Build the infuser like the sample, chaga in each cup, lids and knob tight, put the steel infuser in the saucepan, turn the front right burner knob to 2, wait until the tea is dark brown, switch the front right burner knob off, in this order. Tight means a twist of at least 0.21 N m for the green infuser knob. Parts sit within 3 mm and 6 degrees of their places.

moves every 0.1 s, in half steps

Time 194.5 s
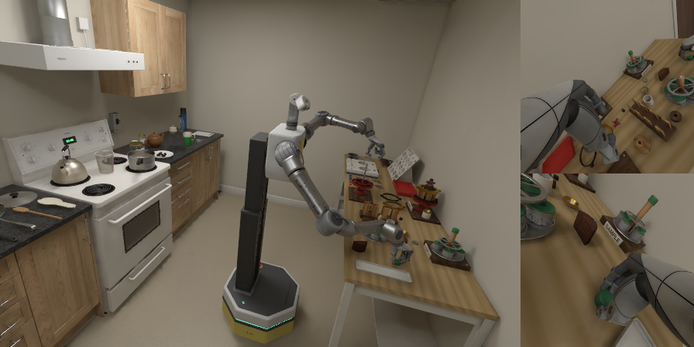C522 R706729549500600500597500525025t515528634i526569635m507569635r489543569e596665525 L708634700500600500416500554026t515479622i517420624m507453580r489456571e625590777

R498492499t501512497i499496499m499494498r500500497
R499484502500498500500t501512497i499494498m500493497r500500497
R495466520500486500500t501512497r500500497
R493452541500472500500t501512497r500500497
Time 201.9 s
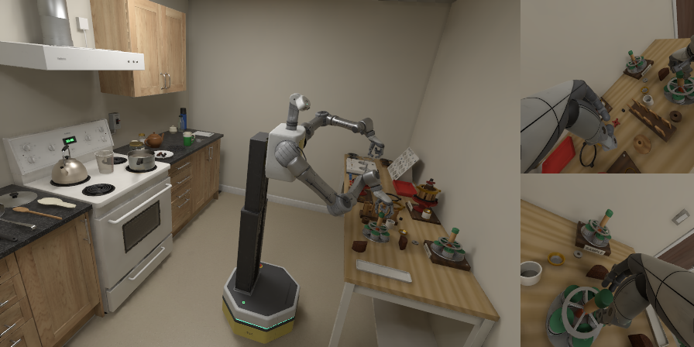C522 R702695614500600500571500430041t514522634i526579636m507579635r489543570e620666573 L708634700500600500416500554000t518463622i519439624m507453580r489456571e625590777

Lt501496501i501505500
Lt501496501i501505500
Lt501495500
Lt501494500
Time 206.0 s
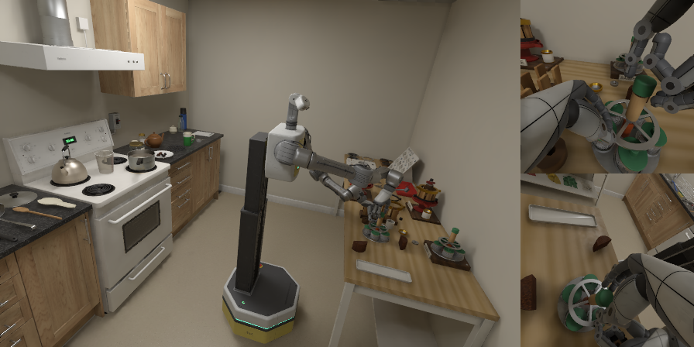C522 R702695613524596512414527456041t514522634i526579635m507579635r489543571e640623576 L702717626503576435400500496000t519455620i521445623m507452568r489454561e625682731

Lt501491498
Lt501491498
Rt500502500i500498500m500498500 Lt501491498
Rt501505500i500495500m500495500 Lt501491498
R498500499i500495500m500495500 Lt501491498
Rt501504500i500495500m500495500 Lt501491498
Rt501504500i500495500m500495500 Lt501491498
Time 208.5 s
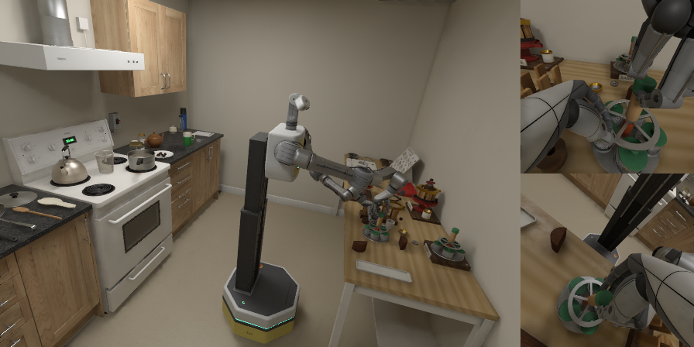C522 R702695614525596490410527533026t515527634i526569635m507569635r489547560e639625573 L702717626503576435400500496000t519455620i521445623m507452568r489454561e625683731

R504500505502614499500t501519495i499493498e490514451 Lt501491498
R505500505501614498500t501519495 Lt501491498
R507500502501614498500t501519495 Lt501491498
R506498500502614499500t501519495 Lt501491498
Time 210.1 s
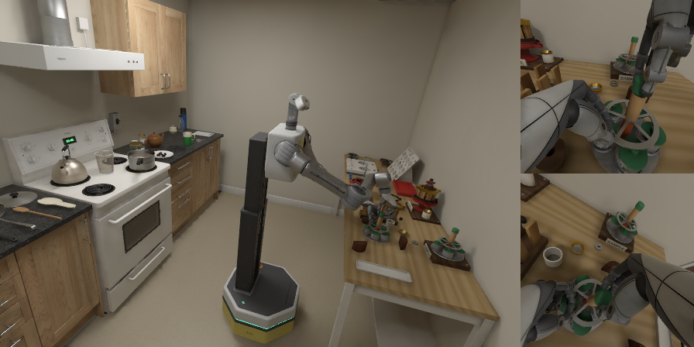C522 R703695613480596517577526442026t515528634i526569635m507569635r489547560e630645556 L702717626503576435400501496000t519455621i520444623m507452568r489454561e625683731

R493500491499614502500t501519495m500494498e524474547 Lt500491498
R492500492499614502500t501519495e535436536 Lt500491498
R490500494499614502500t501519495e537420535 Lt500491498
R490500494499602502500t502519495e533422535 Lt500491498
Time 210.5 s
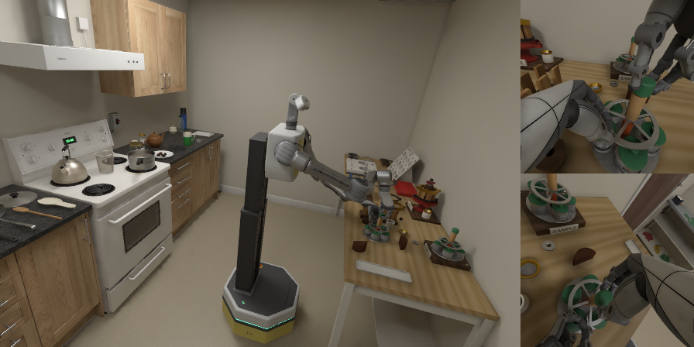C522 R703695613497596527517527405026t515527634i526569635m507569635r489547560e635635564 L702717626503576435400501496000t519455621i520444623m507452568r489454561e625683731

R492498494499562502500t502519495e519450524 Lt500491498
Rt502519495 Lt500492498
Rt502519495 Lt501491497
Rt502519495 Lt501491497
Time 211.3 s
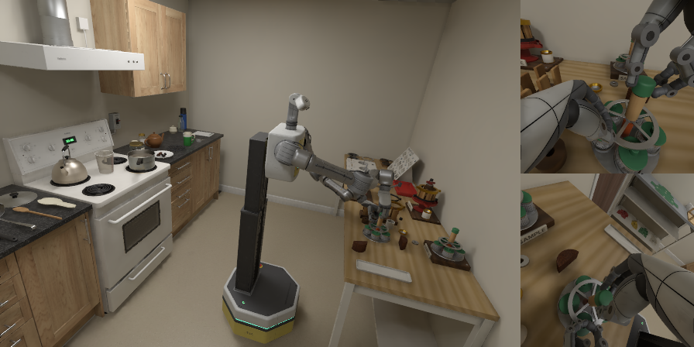C522 R703695613507597525481526405026t515527634i526569635m506569635r489547560e638629567 L702717626503576435400501496000t519455621i520444623m507452568r489454561e625682731

R499500498500500500500t502519495 Lt500491498
Rt502519495 Lt500491498
Rt502520495 Lt501492498
Rt502520495 Lt501493497i501509495
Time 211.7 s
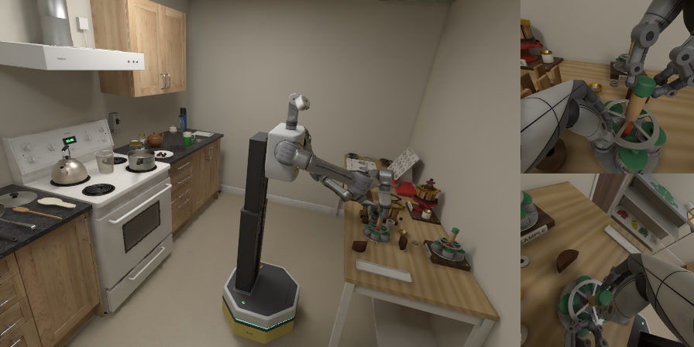C522 R703695613508597525481526405026t515527634i526569635m506569635r489547560e638629567 L702717626503576435400501496000t519454621i520444623m507452568r489454561e625682731

R499500498500500500500t502519495
Rt502519495 Lt501493497i502508495
Rt502519495 Lt501494498
Rt502519495 Li502507496
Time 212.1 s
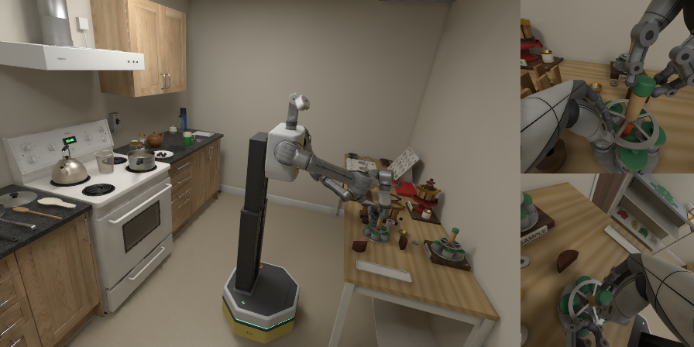C522 R703695613508597524481526405026t515528634i526569635m506569635r489547560e638629568 L702718626503576435400501496000t519455620i522444623m507452568r489454561e625683730

Rt501519495
Rt501510498i499496499m500497499 Lt501495499i500507496
Rt500499500i500499500m500499500 Lt501496499i500506496
Ri500501500m500501500
hold
R499500498500500500500t500501500i500502500m500502500 L499500498500500500500t500497499i499505497
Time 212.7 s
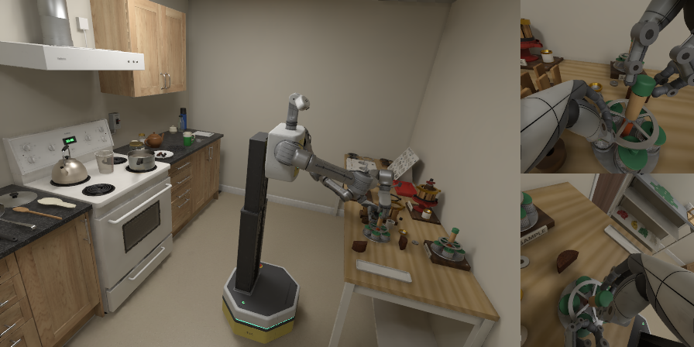C522 R703695612508597525480526405029t514525634i526570635m506570635r489547560e638629567 L702718626503576435400500496000t519455619i523444622m507452568r489454561e625683731

Rt500500499m500502500
R498498499t499496500i500505500m500506500 Li500505497
Rt499494500i500508500m500509500r500498505 Lt501497499
Rt499496500m501507500 Li500504497
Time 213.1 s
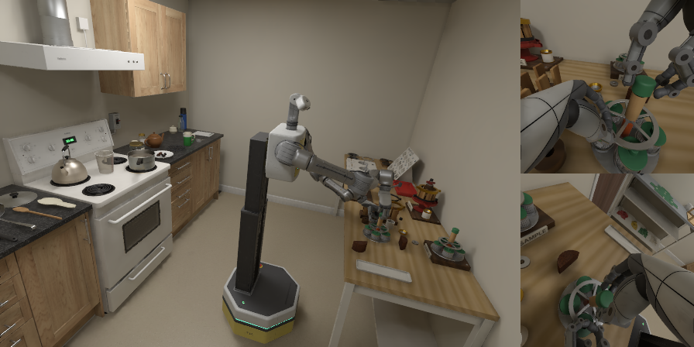C522 R703695613508597524480525405038t514522634i526576636m506577635r489546561e638628567 L702718626503576435400500496000t519455619i523444622m507452568r489454561e624683730

Rt500501500m501503500r500499506 Lt500499499i499503498m500499499r499499499
Rr500499506 L499500502t498511503i498492503m500500501r500500501
Rr500499505 L497502505t498509503i498494503m499502513r500503511
R493498498502500501500 L497506505
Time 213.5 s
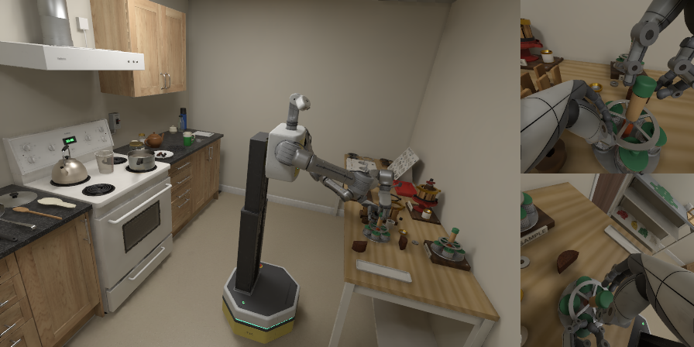C522 R703695612508597524480525405041t514522634i526579636m507580635r489544570e638628567 L702717626503576435400500496000t518459620i521438624m507453572r489455564e624683731

R491496496504498505500r500499502 L496512501
R495496497504484505500 L496516501t499504502i499501500
R499498498501462502500 L498522501t499503502i499502500
R504498501500432500500 Li499500500
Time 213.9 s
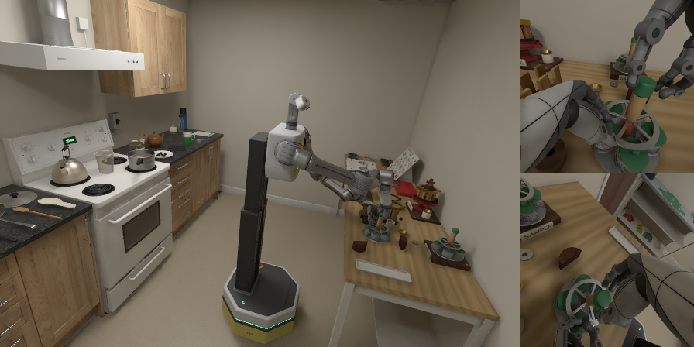C522 R702695612502596527493527404041t514522634i526579636m507580635r490543572e638628565 L702717626503576435400501497000t518460620i520439624m506453580r489456571e624683731

R505498503500404500500e494480458 L496522501t499504502i499501499m500500499
R505498503502390499500 Lt500500501i500505497m501500497r500500497
R505500503502386499500e492478448 Lt501496500i501509496m501500496
R503500503502384499500 L497522503i501508496r500500497
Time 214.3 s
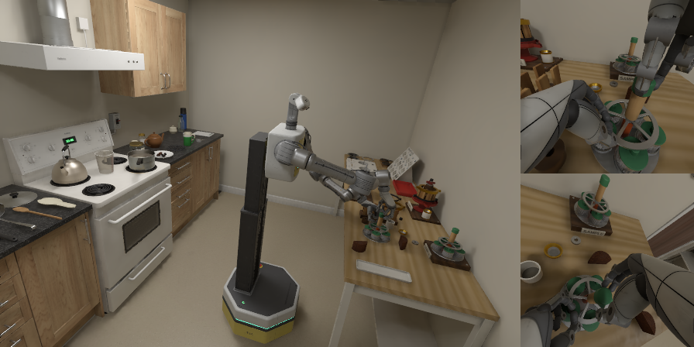C522 R702695613482596520563527427041t514522634i526579636m507580635r490543572e636623555 L702718626503576435400501497000t519458618i520443621m507453578r489456569e624683731

R501498504502384499500e488478451 Lm500500497r500500497
R501498504502386499500 Lm500500497r500500497
R502500506502386499500 Li500503499m500500497r500500497
R500500506502386499500e494482477 Lt499498502i500504499m500500497r500499497
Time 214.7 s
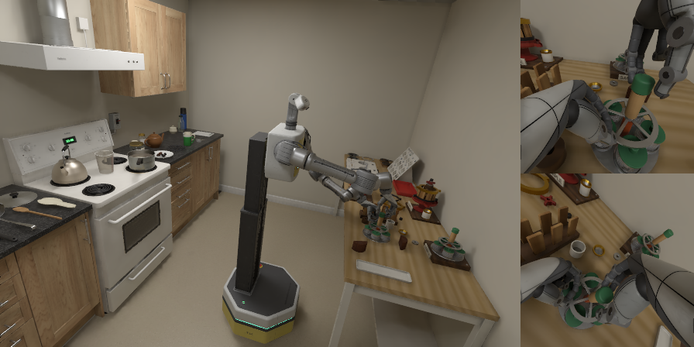C522 R702695613473596502596527491041t514522634i526579636m507580635r490543572e634619547 L701718626503576435400501496000t519457618i521444621m507453574r489456566e624683731

R499498504502386499500 Lt499498502m500500497r500499497
R499498504502386499500 Lt499498502m500500497r500499497
R499500502502386499500m500499500 Lt499497501m500500497
R497500503502386501500 Lt500497501m500499498r500499498
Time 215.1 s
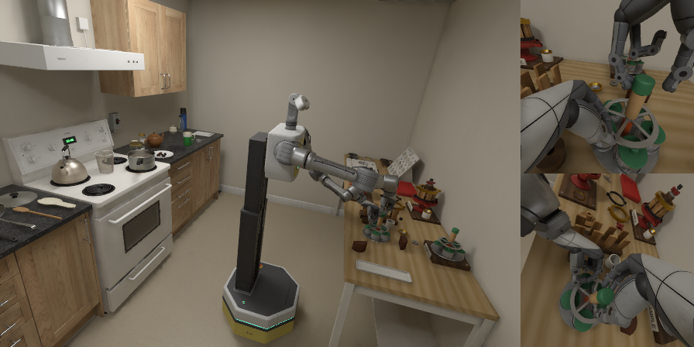C522 R702695613481596480569527567041t514522634i526579636m507580635r490543572e635616547 L702718626503576435400501496000t519457618i520445621m507453570r489455562e624683731

R495500504502386501500 Lt500497501m500499498
R495498504502386501500 Lt500497501m500499499r500498499
R494498502501386502500 Lt500497501m500499499
R494500502501386502500e519508574 Lt500497501
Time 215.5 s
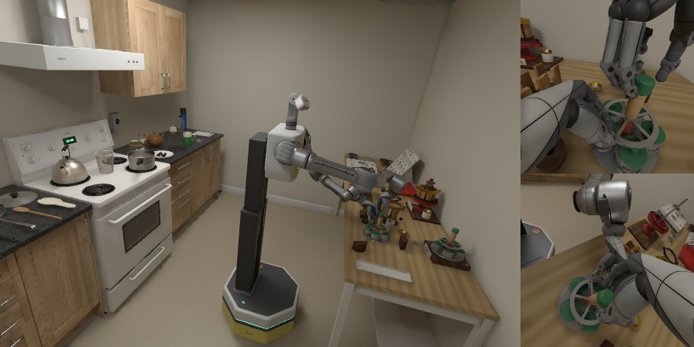C522 R702694613502596473494527596041t514522634i526579636m507579635r490543572e637619556 L702718626503576435400501496000t519457618i520445621m507452568r489453560e624683731

R494500500500384500500 Lt500497501
R493500498498384501500 Lt500497501
R493500498497386503500e511498578 Lt500497501
R495500497499386502500 Lt500497501
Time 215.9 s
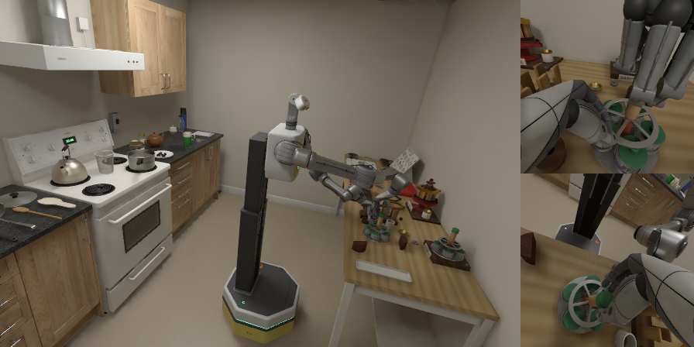C522 R702695613524596487417527549041t514522634i526579636m507579635r490543572e640620570 L702718626503576435400501496000t519457618i520445621m507451568r489453560e624683731

R496498495498386501500 Lt500497501
R498500492498386501500e501492533 Lt500497501
R498500492498388501500e503488520 Lt500497501
R498500494496420501500 Lt500497501
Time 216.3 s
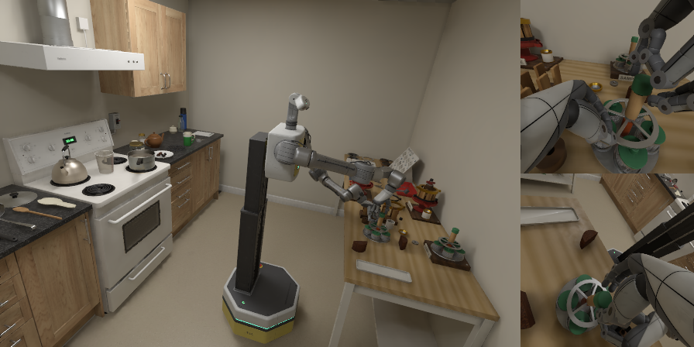C522 R702695613525596510409527469041t514522634i526579636m507579635r490543572e641618576 L702718626503576435400501496000t519457618i520445621m507451568r489453560e624683730

R498500499498466501500 Lt500497501
Lt500497501
R499500498 Lt500497501
Lt500497501
Lt500497501
Rt500503500i500497500m500498500 Lt500497501
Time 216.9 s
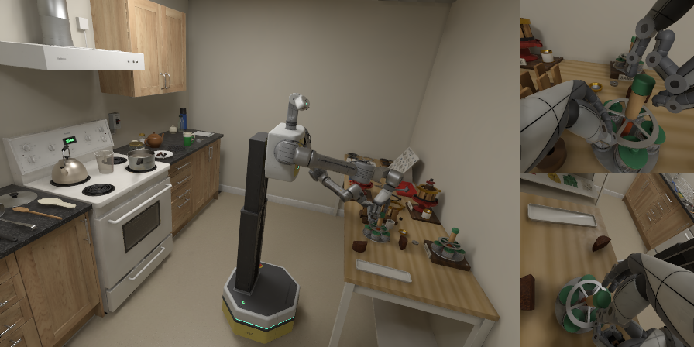C522 R701695613523596513415527455041t514522634i526579636m507579635r490543572e641618576 L702718626503576435400501496000t519457618i520445621m507451568r489453560e624683731

Rt501505500i500494500m500495500 Lt500497501
R499500498t500502500 Lt500497501
Rt500500499i500494500m500495500 Lt500497501
Ri500494500m500495500 Lt500497501
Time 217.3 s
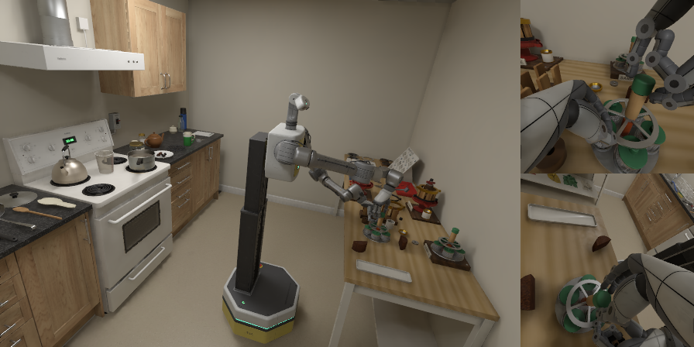C522 R702695613523596513415527455034t514523634i526573636m507574635r490543572e641618576 L702718626503576435400501496000t519457618i520445621m507451568r489453560e624683731

Ri499494500m500495500 Lt500497501
Ri499494500m500495500 Lt500497501
Ri500496500m500495500 Lt500497501
Ri500499499m500495500 Lt500497501
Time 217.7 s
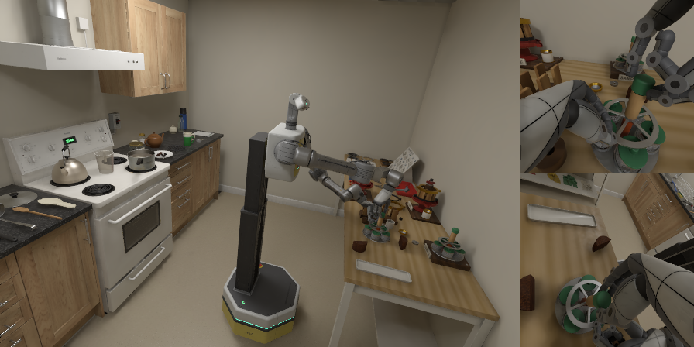C522 R701695613523596513414527456029t514523634i526568636m507568635r490543572e641618576 L702718626503576435400501496000t519457618i520445621m507451568r489453560e624683731

Ri500500499m500495500 Lt500497501
Rt500505500i499495499m500499499 Lt500497501
Rt501511499i499492499m500496498r500501497 Lt500497501
Rt501514498i499491498m499495497r500500497 Lt500497501
Rt501513498r500500497 Lt500497501
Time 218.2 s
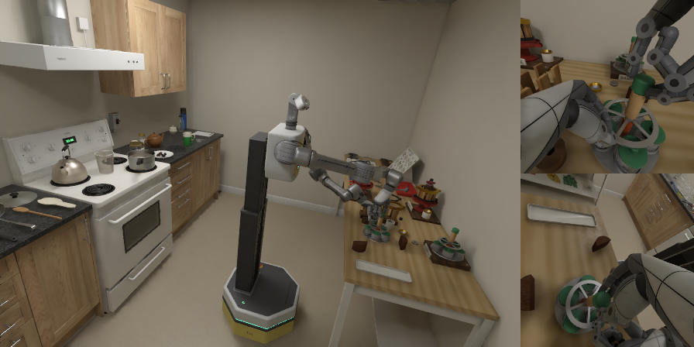C522 R701694613523596513414527456026t514524634i526566636m506565635r489543569e641618576 L702718626503576435400501496000t519457618i520445621m507451568r489453560e624683731

Rt501512498r500500497 Lt500497501
R501502496t501512497r500500497 Lt500497501
Rt501512497r500500497 Lt500497501
Rt501514497r500500497 Lt500497501
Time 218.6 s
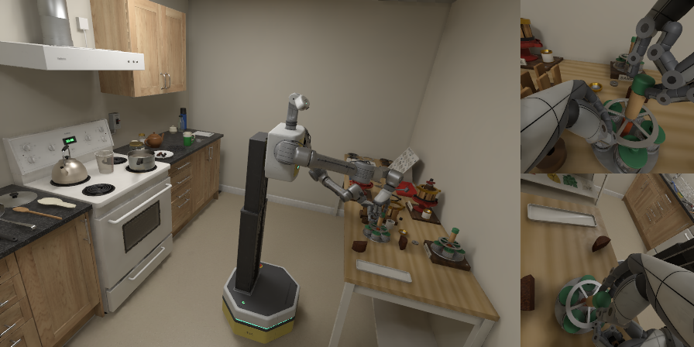C522 R701695613523596513414527456025t514524634i526566636m506565635r490543565e641618576 L702718626503576435400501496000t519457618i520445621m507451568r489453560e624683730

R499502498499508498500t501516497i498491497m500495498r500501497 Lt500497501i501504498
R499502498500534500500t501517497i498490497m500494498r500501497 Lt500497501
R500502500500562500500t501517496 Lt499497501
R501502504500588500500t501518496r500501498 Lt499497501
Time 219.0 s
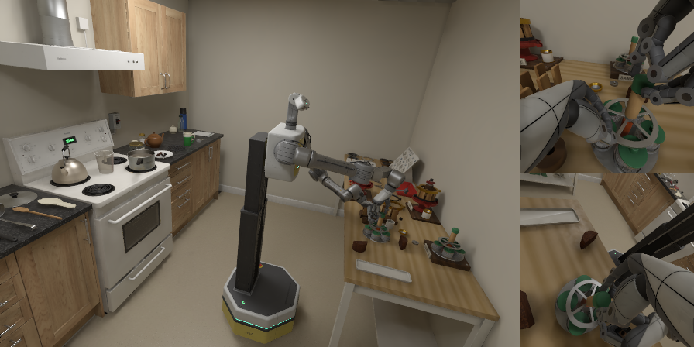C522 R701695614527596504405527485025t514524634i526566636m506565635r489545562e641619576 L702718626503576435400501496000t519456618i520445621m507451568r489453560e624683730

R501502504500606500500t501518496e500504492 Lt499497501
R503502503500614500500t501517496r499502499 Lt499497501
R504502501500616500500t500517496 Lt499497501
R504502499502616499500t500517496e494504441 Lt499497501
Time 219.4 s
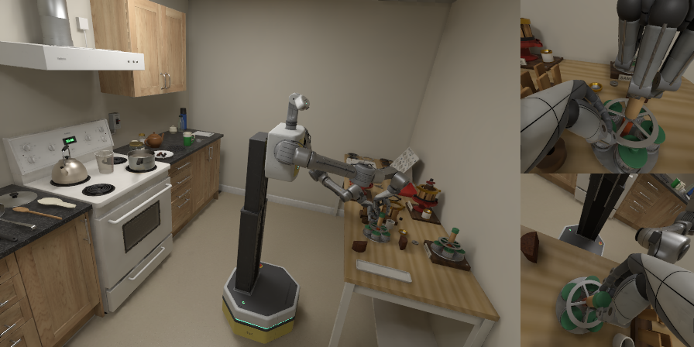C522 R702695615523596485420527553025t514524634i526566636m506565635r489546560e640620571 L702718626503576435400501496000t519456618i520445621m507451568r489453560e624683730

R506502498502614499500t500517496 Lt499497501
R505502496502614501500t500517496 Lt499497501
R505502495502616501500t500517496e486494433 Lt499497501
R504502493502616499500t500517496 Lt499497501
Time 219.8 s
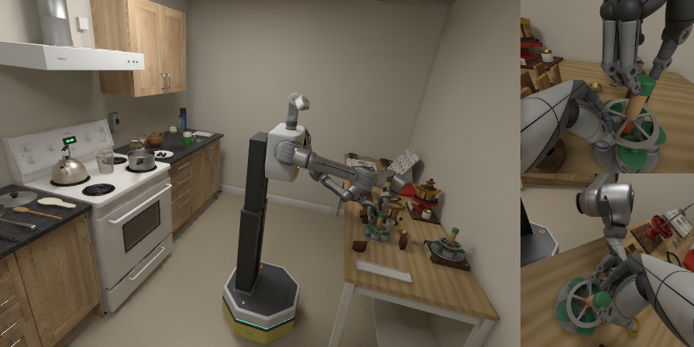C522 R703695615500596473498527596025t514525634i526566636m506565635r489547560e638619558 L702718626503576435400501496000t519456618i520445621m507451568r489453560e624683731

R504502493500614500500t500517496 Lt499497501
R502502493500614500500t500516496i498489496 Lt499497501
R502502493502614499500t500516496e491482467 Lt499497501
R502502491502614499500t499516496 Lt499497501
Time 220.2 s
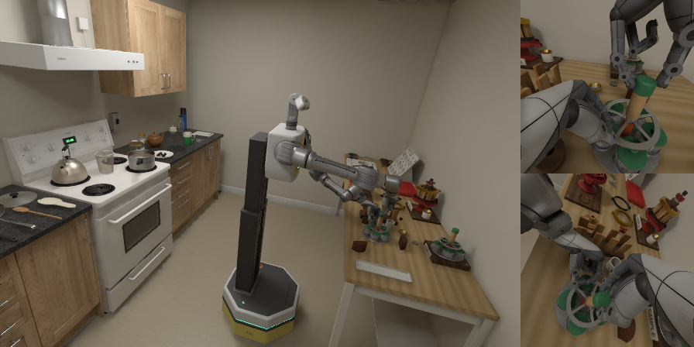C522 R704695614480596482571527565025t514525634i526567636m506565635r489547560e635615548 L702718626503576435400501496000t519456618i520445621m507451568r489453560e624683731

R500502492500614500500t499516496 Lt499497501
R498502492500614500500t499516496 Lt499497501
R496504493500614500500t499516496 Lt499497501
R496504495500614500500t499516496e508516527 Lt499497501
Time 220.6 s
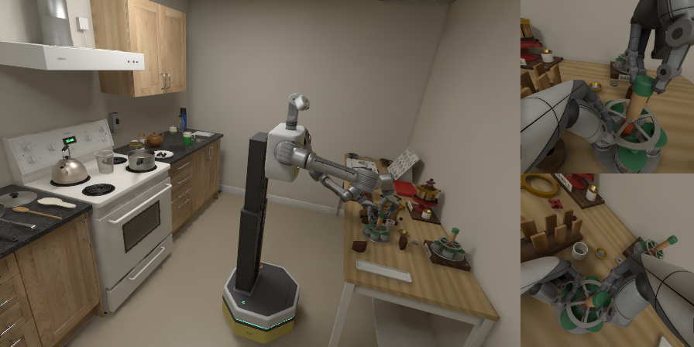C522 R704695613473596501596527499025t514525634i526566636m506565635r489547560e635617547 L702718626503576435400501496000t519456618i520445621m507451568r489453560e624683731

R495502495498616501500t499516496 Lt499498501
R493502496498616501500t499516496m501494497 Lt499498501
R493502498501614502500t499516496e515520552 Lt499498501
R492502500501614502500t499516496 Lt499498501
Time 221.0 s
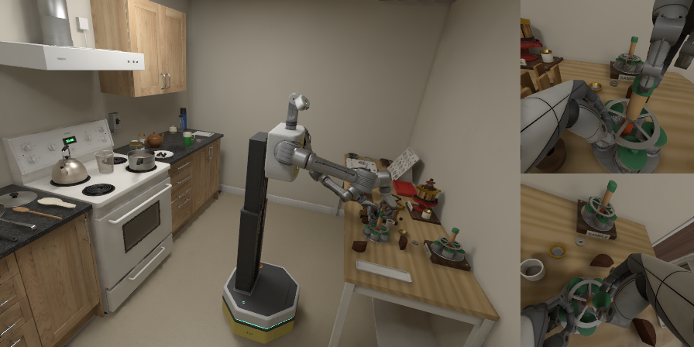C522 R703695612485596523553528420025t514524634i526566636m507565635r489547560e637621555 L702718626503576435400501496000t519456618i520444621m507451568r489453560e624683731

R492502502498614501500t499517496m500494498 Lt499498501
R490502503499614502500t499517496e508524560 Lt499498501
R493502504499600502500t499517496e507516556 Lt499498501
R497502503498558501500t499517496 Lt499498501
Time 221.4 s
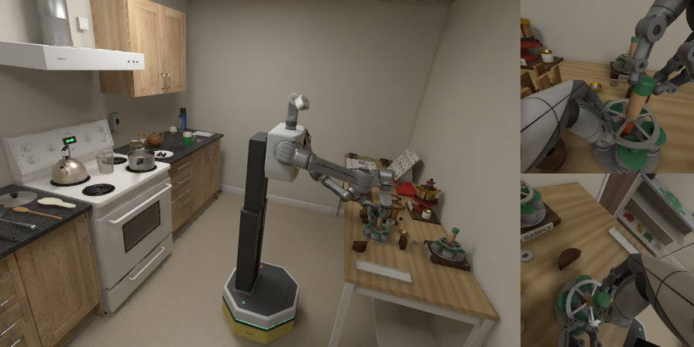C522 R702695612505596526484527405025t514525634i526566636m507565635r489547560e638625565 L702718626503576435400501496000t519456618i520444621m507451568r489453560e624683730

Rt499517496 Lt499498501
Rt499517496 Lt499498501
Rt499517496 Lt499498501
R500500500t499517496 Lt499498501
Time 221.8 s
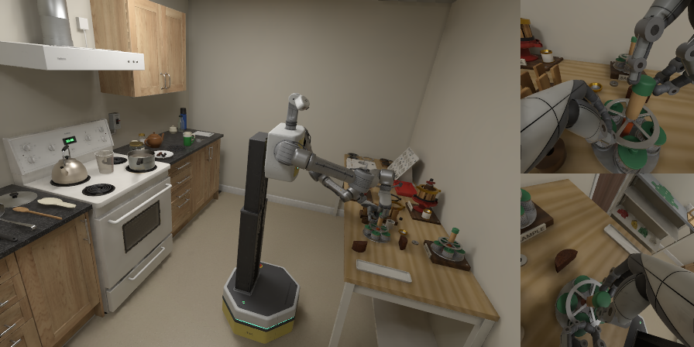C522 R702695612505596526481526405025t514525634i526566636m507565635r489547560e638625567 L702718626503576435400501496000t519456618i520444621m507451568r489453560e624683730

Rt499517496 Lt499498501
Rt499517496 Lt499498501
Rt499517496 Lt499498501
R500500500t499517496 Lt499498501
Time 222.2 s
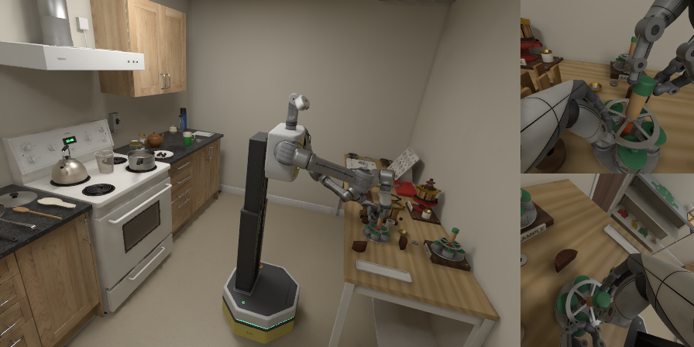C522 R702695612505596526481526405025t514525634i526566636m507565635r489547560e638625566 L702718626503576435400501496000t519456618i520444621m507451568r489453560e624683730

Rt499517496 Lt499498501
Rt499517496 Lt499498501
Rt499517496 Lt499498501
Rt499514497i498491497m500495498 Lt499498501
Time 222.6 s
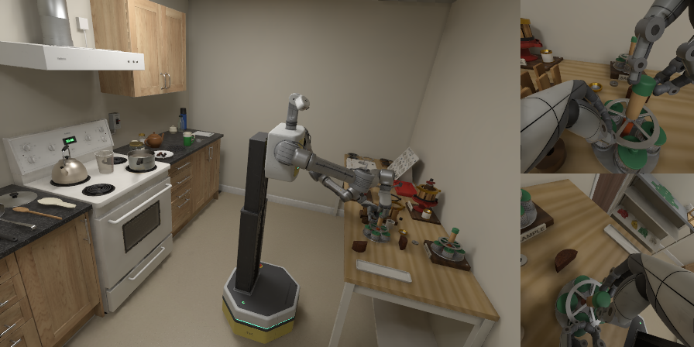C522 R702695612505596526481526405025t514525634i526566636m507565635r489547560e638625566 L702718626503576435400501496000t519456618i520444621m507451568r489453560e624683730

Rt499506499i499496499m500498499 Lt499498501
Rt500499500i500501500m500501500 Lt499498501
Lt499498501
Rm500501500 Lt499498501
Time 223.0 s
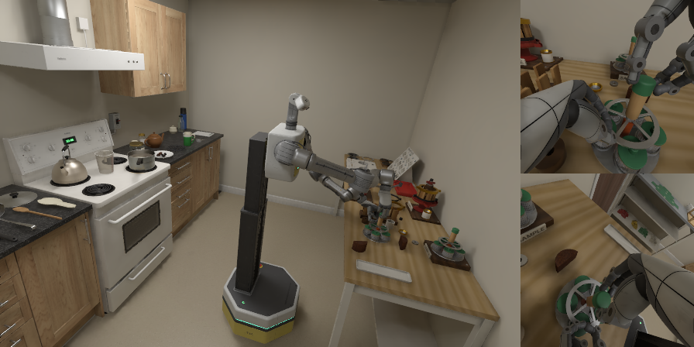C522 R702695612506596526481527405028t514523634i527568636m507566635r489547560e638625566 L702718626503576435400501496000t519456618i520444621m507451568r489453560e624683730

Rt500499500i500501500m500501500 Lt499498501
Rt500498500i500502500m500503500 Lt499498501
Rt499494500i499507500m500508500r500499502 Lt499498501
Ri499511499m500512500r500499505 Lt499498501
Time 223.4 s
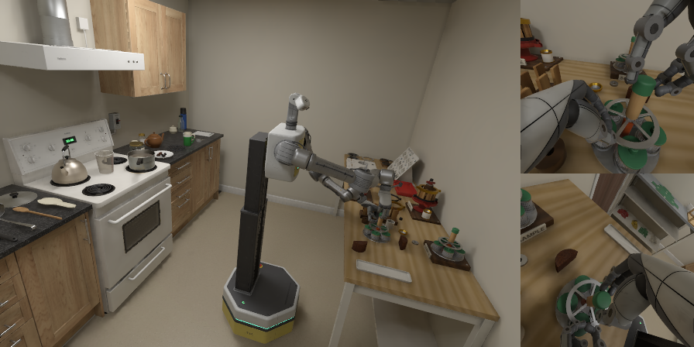C522 R702695612506596526481527406037t513519634i526573636m507572635r489546562e638625566 L702718626503576435400501496000t519456618i520444621m507451568r489453560e624683730

Rt500498500r500499506 Lt499498501
Rt500501500r500499506 Lt499498501
Rt500502500i500501500r501499505 Lt499498501
Rt500503500r501498504 Lt499498501
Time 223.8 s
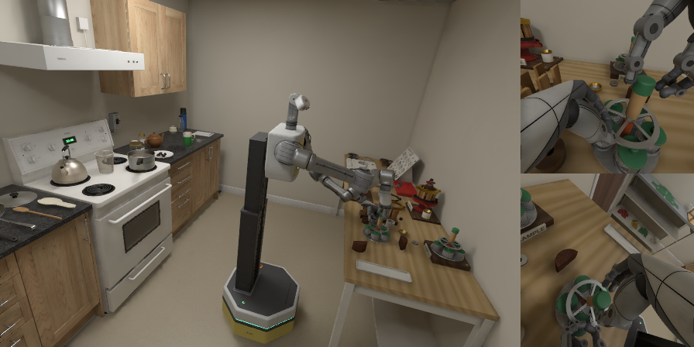C522 R702695612506596526481527406045t513519634i526580635m507579635r489545569e638625566 L702718626503576435400501496000t519456618i520444621m507451568r489453560e624683730

Rt500503500 Lt499498501
Rt500503500 Lt499498501
Lt499498501
R499500498500498500500 Lt499498501
R502500499500484500500 Lt499498501
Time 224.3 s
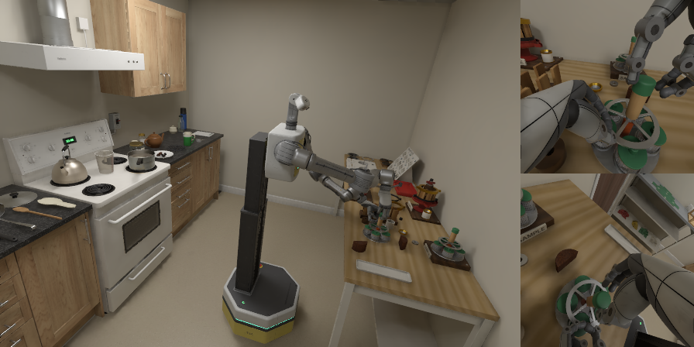C522 R702695612505596526483527405041t514522634i526579635m507579635r490543571e638625566 L702718626503576435400501496000t519456618i520444621m507451568r489453560e624683730

R505500503500460500500 Lt499498501
R505500505500430500500 Lt499498501
R505498505502402499500e497480459 Lt499498501
R505498503502388499500 Lt499498501
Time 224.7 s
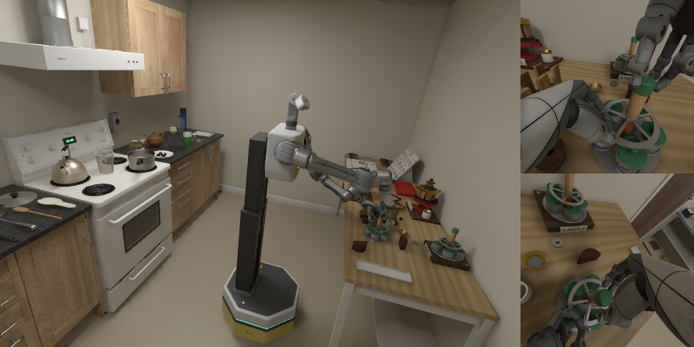C522 R703695613489596525539527412041t514522634i526579635m507579635r490543571e638623561 L702718626503576435400501496000t519456618i520444621m507451568r489453560e624683730

R503500503500386500500 Lt499498501
R503500503500386500500e488480451 Lt499498501
R503500503502386499500 Lt499498501
R501498504502386499500e489484460 Lt499498501
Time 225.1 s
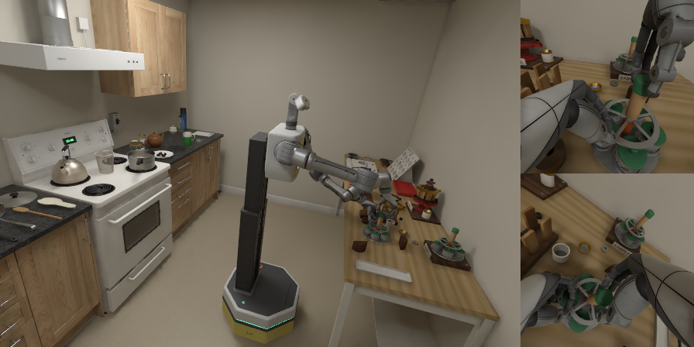C522 R703695613474596507592527472041t514522634i526579635m507579635r490543571e636619551 L702718626503576435400501496000t519456618i520444621m507451568r489453560e624683731

R499500504502386499500 Lt499498501
R499498504502386499500e494484479 Lt499498501
R499500504502386499500 Lt499498501
R499500504502384499500 Lt499498501
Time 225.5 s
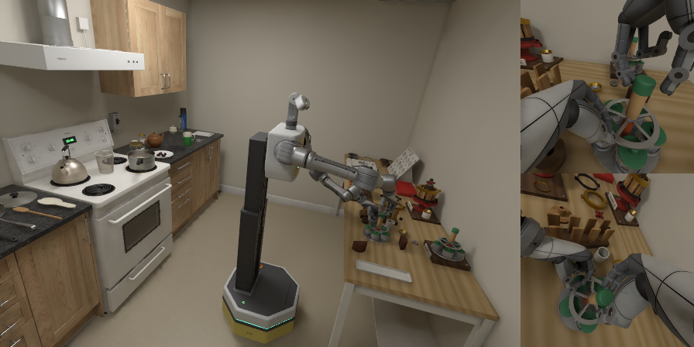C522 R703695613476596487586527543041t514522634i526579635m507579635r490543571e635615546 L702718626503576435400501496000t519456618i520444621m507451568r489453560e624683730

R497500503502384499500 Lt499498501
R497498503502386501500 Lt499498501
R495498504502386501500 Lt499498501
R495498504501386502500 Lt499498501
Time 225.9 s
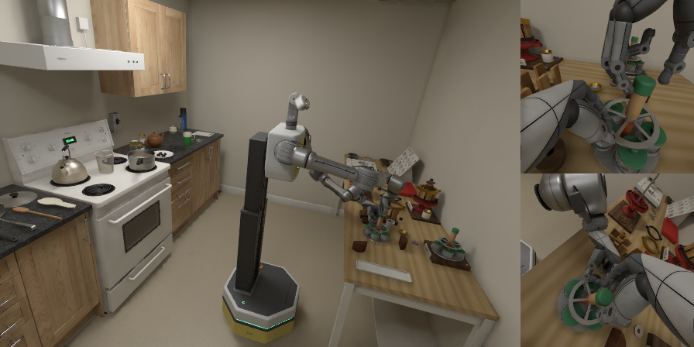C522 R703695613494596474523527594041t514522634i526579635m507579635r490543571e636616551 L702718626503576435400501496000t519456618i520444621m507451568r489453560e624683730

R492500502501386502500 Lt499498501
R492500500501386502500e516512570 Lt499498501
R491500498500386500500e519504574 Lt499498501
R493498498498384501500e513502577 Lt499498501
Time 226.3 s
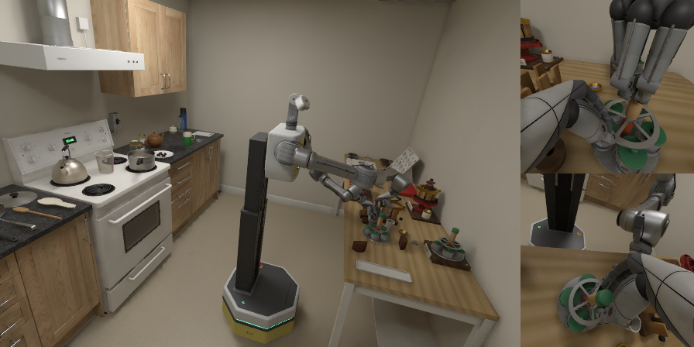C522 R703695613519596481436527572041t514522634i526579635m507579635r490543571e639619564 L702718626503576435400501496000t519456618i520444621m507451568r489453560e624683731

R495500497499384502500 Lt499498501
R495500497499386502500 Lt499498501
R495500495498386501500e505494548 Lt499498501
R496498493498384501500 Lt499498501
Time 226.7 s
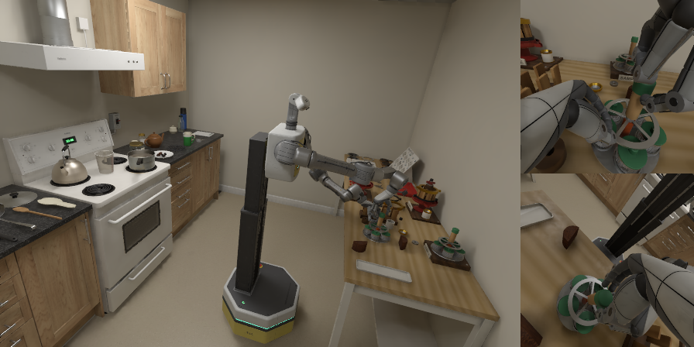C522 R702695613527596502404527497041t514522634i526579635m507579635r490543571e641619575 L702718626503576435400501496000t519456618i520444621m507451568r489453560e624683730

R498498492498388501500 Lt499498501
R499500496498424501500 Lt499498501
R499500496498470501500 Lt499498501
Lt499498501
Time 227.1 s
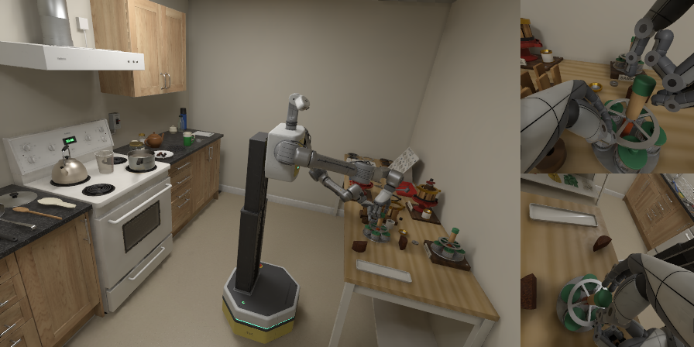C522 R702695613523596513415527455041t514522634i526579635m507579635r490543571e641618576 L702718626503576435400501496000t519456618i520444621m507451568r489453560e624683731

Lt499498501
Rm500499500 Lt499498501
Rt501504500i500496500m500496500 Lt499498501
R498500499m500495500 Lt499498501
Rt501504500i500496500m500495500 Lt499498501
R497500497t501503500i500496500m500495500 Lt499498501
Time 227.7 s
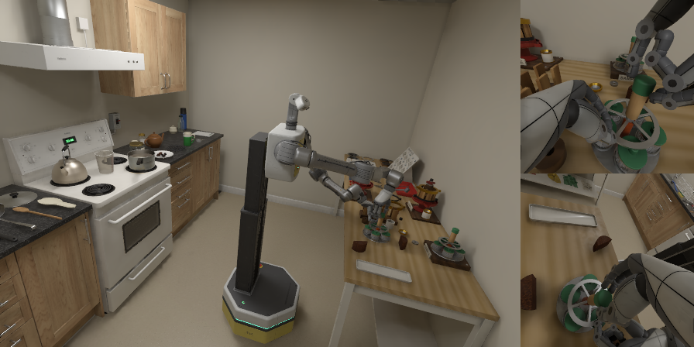C522 R702695613524596513415527456033t514525634i526575635m507574635r490543571e641618576 L702718626503576435400501496000t519456618i520444621m507451568r489453560e624683731

Rt500499500i500496500m500495500 Lt499498501
R497500497i500496500m500495500 Lt499498501
R497502497t500499500i500496500m500495500 Lt499498501
R497502497500502500500i500496500m500495500 Lt499498501
